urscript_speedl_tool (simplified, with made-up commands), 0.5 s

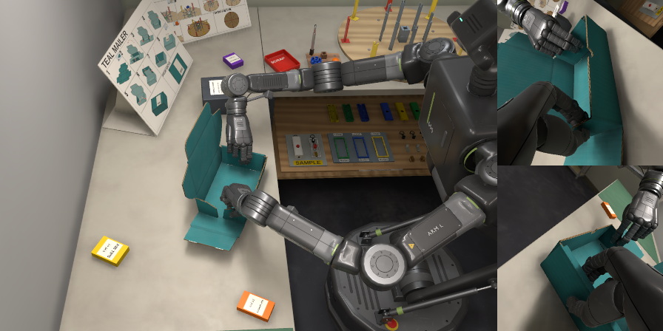R 7 1123 1021, -5 99 -12, 21 -10 -97, 13, tips 18 34 123, 22 66 125, 7 59 124, -10 41 64, -21 39 58. L -19 1111 806, -37 93 6, 9 10 -99, 0, tips 14 -40 124, 24 -49 125, 6 -54 124, -10 -42 56, -22 -42 51. Base. Camera 1922, 2 75 66, 100 -2 0

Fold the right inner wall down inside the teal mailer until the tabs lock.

right: speedl(in_tool([0.000, 0.000, 0.000, 0.00, 0.00, 0.00]), a=5)
right: rq_move(255)
right: set_thumb([0.006, 0.005, -0.001])
right: set_index([0.000, -0.002, -0.001])
right: set_middle([-0.001, -0.002, 0.000])
right: set_ring([0.000, 0.000, -0.010])
right: set_little([0.000, 0.001, -0.006])
left: speedl(in_tool([0.013, 0.001, 0.007, 0.02, -0.20, 0.01]), a=5)
left: rq_move(255)
left: set_thumb([0.000, 0.000, 0.000])
left: set_index([0.000, 0.000, 0.000])
left: set_middle([0.000, 0.000, 0.000])
left: set_ring([0.000, 0.000, 0.000])
left: set_little([0.000, 0.000, 0.000])
set_base([0.000, 0.000, 0.000])
